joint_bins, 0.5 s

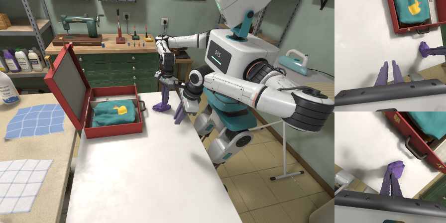R joints 79 28 -84 114 81 -97 55, 372 -83 78, 0 -5 -100, 51 -86 4, 5. L joints 120 62 -115 127 -78 67 57, 388 187 163, 14 -25 -96, -11 -97 23, 16. Torso joints 344. Base. Camera 618 729 681, -24 -74 -63, -96 26 7

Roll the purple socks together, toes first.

127 158 141 138 135 131 147 9 122 108 131 129 126 123 141 47 128 128 128 128
